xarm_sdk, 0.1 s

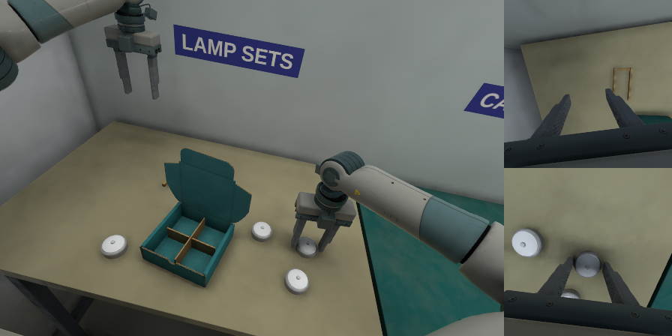R 505 -384 25, -1 0 -100, 8 -100 0, 63. L 741 179 248, 0 0 -100, 0 -100 0, 74. Camera 85 -230 585, 77 5 -63, 17 -98 13
right.set_servo_cartesian([504.9, -384.4, 24.8, -180.0, 0.3, 4.5])
right.set_gripper_position(422)
left.set_servo_cartesian([741.3, 179.1, 247.9, -179.9, 0.0, 0.0])
left.set_gripper_position(493)

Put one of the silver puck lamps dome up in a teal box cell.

right.set_servo_cartesian([505.0, -384.2, 23.1, -180.3, 0.1, 4.5])
right.set_gripper_position(402)
left.set_servo_cartesian([741.3, 179.0, 248.0, -180.0, 0.0, 0.0])
